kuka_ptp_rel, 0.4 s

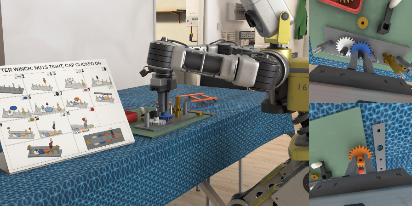R joints 97 33 -95 77 -84 90 -123, 529 -183 57, 0 0 -100, -22 -98 0, 22. L joints 101 22 -96 95 100 -87 60, 434 47 67, 0 0 -100, -22 -98 0, 17. Torso joints 241. Base. Camera -129 1415 367, 40 -90 -19, -92 -40 0

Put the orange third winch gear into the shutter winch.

R: PTP_REL {A1 0.58, A2 -0.04, A3 0.28, A4 -0.10, A5 0.33, A6 0.69, A7 -0.03}
R: GRIP(0.0)
L: PTP_REL {A1 0.00, A2 0.04, A3 0.01, A4 0.07, A5 -0.02, A6 0.01, A7 0.04}
L: GRIP(31.7)
